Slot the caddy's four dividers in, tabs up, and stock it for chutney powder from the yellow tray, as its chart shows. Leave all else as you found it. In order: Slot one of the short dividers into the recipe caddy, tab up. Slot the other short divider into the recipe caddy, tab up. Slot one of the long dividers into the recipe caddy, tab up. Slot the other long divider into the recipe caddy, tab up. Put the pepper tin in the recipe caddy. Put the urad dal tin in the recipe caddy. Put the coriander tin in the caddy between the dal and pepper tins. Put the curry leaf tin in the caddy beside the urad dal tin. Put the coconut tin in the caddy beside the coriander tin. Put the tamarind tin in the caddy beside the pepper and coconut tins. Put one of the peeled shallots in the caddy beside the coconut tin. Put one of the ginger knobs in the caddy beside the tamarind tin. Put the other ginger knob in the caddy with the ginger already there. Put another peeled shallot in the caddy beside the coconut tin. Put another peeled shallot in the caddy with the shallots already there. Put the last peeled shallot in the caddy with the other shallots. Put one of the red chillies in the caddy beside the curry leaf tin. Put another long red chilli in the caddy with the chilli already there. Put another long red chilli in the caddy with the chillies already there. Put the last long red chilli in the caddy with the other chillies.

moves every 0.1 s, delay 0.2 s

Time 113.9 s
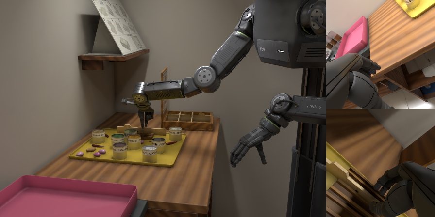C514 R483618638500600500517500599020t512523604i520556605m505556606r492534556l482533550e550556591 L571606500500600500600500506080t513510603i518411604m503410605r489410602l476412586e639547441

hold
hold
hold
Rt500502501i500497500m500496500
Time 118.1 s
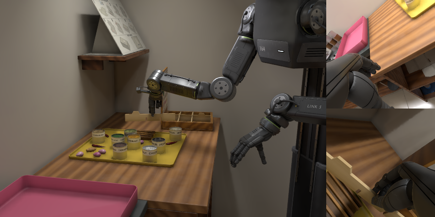C514 R495605642500600500490500599000t513533604i520545605m506545606r492534550l483531548e568567590 L571606500500600500600500506080t513510603i518411604m503410605r489410602l476412586e639547441

R540496513500473500500
R539496513500473501500
R537496514499474501500
R534496514499474500500
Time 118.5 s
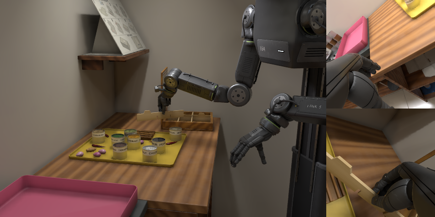C514 R507604646500600500462500592000t513533604i520545605m506545606r492534550l483531548e587573599 L571606500500600500600500506080t513510603i518411604m503410605r489410602l476412586e638547441

R530496514500474500500e550493543
R527497514500474500500e552486556
R523498514500474500500e549479563
R519500513499473500500e541476557
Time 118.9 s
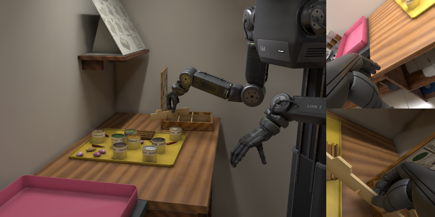C514 R518602650499600500437500578000t513533604i520545605m506545606r492534550l483531548e603573607 L571606500500600500600500506080t513510603i518411604m503410605r489410602l476412586e638547441

R515500512499473500500e532476549
R511500511499473500500
R508500511499474500500
R506501512499474501500
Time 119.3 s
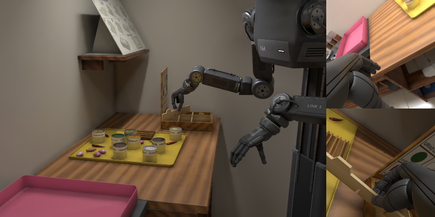C514 R524602654500600500418500557000t513533604i520545605m506545606r492534550l483531548e617567625 L571606500500600500600500506080t513510603i518411604m503410605r489410602l476412586e638547441

R506501512499474501500
R506501512499474501500
R505501512499474500500
R505500512499474500500
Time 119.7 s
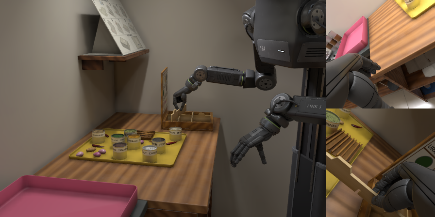C514 R526603657500600499405500531000t513533604i520545605m506545606r492534550l483531548e622559637 L571606500500600500600500506080t513510603i518411604m503410605r489410602l476412586e638547441

R505500512499474500500
R505500512499474500500
R505500512500474500500
R505501511500474501500
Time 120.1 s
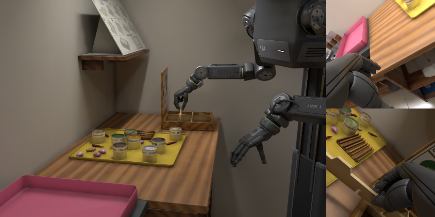C514 R528603661500600498400500503000t513533604i520545605m506545606r492534550l483531548e623550649 L571606500500600500600500506080t513510603i518411604m503410605r489410602l476412586e638547441

R505501511500474501500
R504501511499474500500
R504500511499473500500
R504500511499473500500
